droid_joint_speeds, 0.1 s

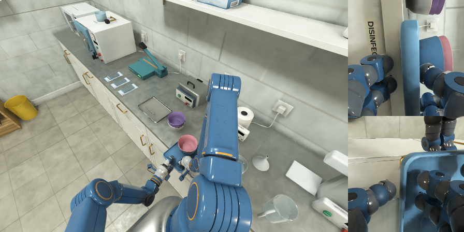R joints 48 57 -12 140 -23 -49 -37, 239 -327 25, 40 0 -91, 91 1 40, 21, tips 0 -23 115, 16 21 116, -15 21 117. L joints -13 118 8 72 -61 -67 162, 330 -299 3, 24 -97 -3, 0 -3 100, 23, tips 0 24 116, 15 -23 118, -15 -22 118. Torso joints 344. Camera 37 -53 836, 48 -44 -76, -68 -73 0

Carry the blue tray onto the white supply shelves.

[0.00, 0.00, 0.00, 0.00, 0.00, 0.00, 0.00, 0.79, 0.000, 0.000, 0.000, 0.000, 0.000, 0.000, 0.000, 0.000, 0.000, 0.00, 0.00, 0.00, 0.00, 0.00, 0.00, 0.00, 0.90, 0.000, -0.016, 0.000, 0.000, 0.015, 0.001, 0.000, 0.016, 0.001, 0.000]
